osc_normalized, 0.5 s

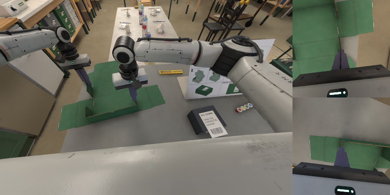R 415 31 90, 1 0 -100, -17 98 0, 0. L 558 306 61, -19 -3 -98, -19 98 1, 2. Base. Head -5 57. Camera 140 -7 513, 54 -5 -84, -9 -100 0

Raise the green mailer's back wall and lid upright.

[0.000, 0.000, 0.000, 0.000, 0.000, 0.000, 0.99, -0.149, -0.029, 0.113, 0.100, -0.522, -0.004, 1.00, 0.000, 0.000, 0.000, 0.000, 0.000]
